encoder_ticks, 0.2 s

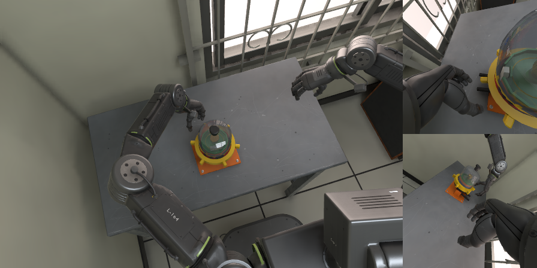R joints 87 59 -77 104 113 -70 -37, 486 -177 195, 0 0 -100, 17 99 0, 44, tips 12 11 105, 18 68 106, 3 68 105, -10 68 102, -23 70 92. L joints 104 35 -123 77 126 -57 -16, 552 170 83, -41 11 -91, -60 72 36, 55, tips 13 -6 105, 18 -73 106, 3 -73 105, -11 -74 102, -23 -74 92. Torso joints 665. Base. Camera 128 219 1044, 37 -5 -93, -29 -96 -6
3039,2715,1167,3228,3329,1256,1625,44,12,11,105,18,68,106,3,68,105,-10,68,102,-23,70,92,3230,2447,649,2927,3477,1403,1865,55,13,-6,105,18,-73,106,3,-73,105,-11,-74,102,-23,-74,92,665,0,0,2048

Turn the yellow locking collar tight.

3039,2715,1166,3228,3328,1256,1625,45,13,11,105,18,69,106,3,67,105,-10,69,102,-23,69,92,3317,2670,597,3225,3196,1525,2385,55,13,-5,105,18,-74,106,3,-73,105,-11,-74,102,-23,-76,91,665,0,0,2048
